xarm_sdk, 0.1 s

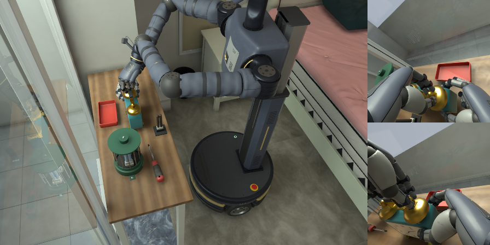R 567 -69 88, -9 88 -46, 99 10 0, 52, tips 15 13 124, 24 80 125, 6 80 125, -10 43 56, -22 42 51. L 565 -56 154, 0 0 -100, -77 -64 0, 9, tips 16 -34 124, 24 -58 125, 6 -59 125, -10 -40 62, -21 -40 56. Base. Camera 517 990 1124, -13 -63 -77, -98 18 1
right.set_servo_cartesian([566.5, -68.6, 88.3, -179.9, -62.5, 95.9])
right.set_gripper_position(462)
right.move_thumb(15.3, 13.2, 124.4)
right.move_index(24.1, 80.3, 125.4)
right.move_middle(6.4, 80.3, 124.9)
right.move_ring(-9.9, 42.8, 56.2)
right.move_little(-21.9, 41.8, 50.8)
left.set_servo_cartesian([564.6, -56.2, 154.0, 179.9, 0.1, -50.3])
left.set_gripper_position(83)
left.move_thumb(15.8, -34.2, 124.4)
left.move_index(23.8, -58.2, 125.3)
left.move_middle(5.8, -59.0, 125.2)
left.move_ring(-9.5, -40.0, 62.3)
left.move_little(-21.0, -39.5, 56.3)
base.move(0.0, 0.0, 0.0)

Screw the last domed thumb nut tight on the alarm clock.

right.set_servo_cartesian([566.6, -68.2, 87.4, -179.9, -62.3, 95.9])
right.set_gripper_position(333)
right.move_thumb(14.8, 43.0, 118.3)
right.move_index(23.1, 66.2, 123.7)
right.move_middle(5.5, 64.8, 121.3)
right.move_ring(-10.0, 43.1, 56.1)
right.move_little(-21.5, 41.8, 50.7)
left.set_servo_cartesian([565.2, -55.0, 154.2, 179.8, 0.1, -74.3])
left.set_gripper_position(0)
left.move_thumb(16.2, -41.5, 122.5)
left.move_index(22.9, -54.0, 123.7)
left.move_middle(6.1, -55.4, 123.5)
left.move_ring(-9.5, -40.1, 59.5)
left.move_little(-21.0, -39.5, 54.7)
base.move(0.2, 0.0, 0.0)
